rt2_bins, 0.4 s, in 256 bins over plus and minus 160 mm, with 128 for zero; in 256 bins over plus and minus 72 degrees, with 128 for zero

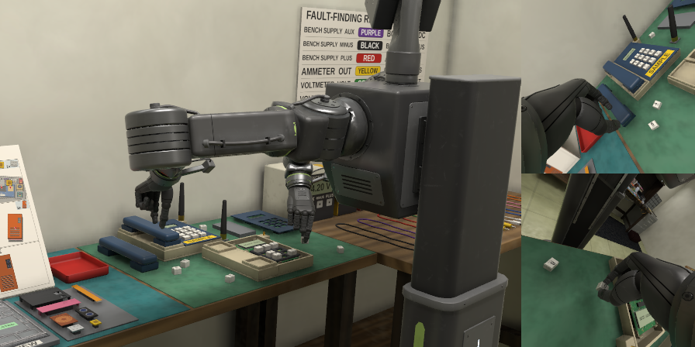R 333 -65 42, 1 0 -100, -79 61 -1, 2, tips 13 29 104, 13 50 105, 5 37 58, -8 34 52, -18 33 47. L 428 292 117, 0 0 -100, -98 17 0, 12, tips 12 -22 105, 13 -57 106, 5 -36 62, -9 -34 55, -19 -34 49. Base. Camera -717 1120 526, 70 -68 -21, -69 -72 5

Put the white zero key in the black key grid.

0 123 143 136 128 128 83 254 128 128 128 128 128 128 128 128 128 128 128 128 128 128 128 128 128 128 128 128 128 216 128 128 128 128 128 128 128 128 128 128 128 128 128 128 128 128 128 128
